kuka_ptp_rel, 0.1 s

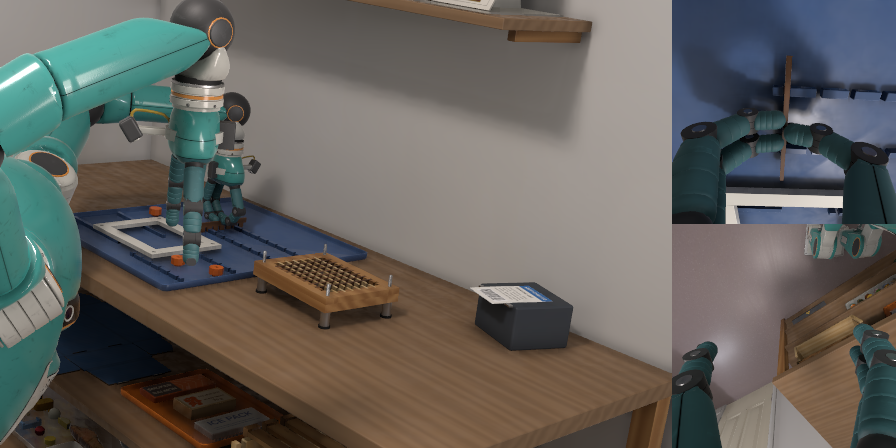R joints 67 143 2 108 -31 108 122, 292 -329 270, 0 0 -100, 0 100 0, 126, tips 0 -75 146, 12 74 147, -12 74 147. L joints 103 112 -75 81 -73 89 -65, 448 597 16, 0 0 -100, 51 -86 0, 0, tips 0 9 129, 12 -7 130, -12 -7 130. Torso joints 307. Base. Camera 177 -1576 637, 22 94 -26, 97 -20 11

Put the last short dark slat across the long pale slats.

L: PTP_REL {A1 0.12, A2 0.00, A3 0.22, A4 -0.11, A5 -0.06, A6 0.35, A7 -0.01}
L: GRIP(0.2)
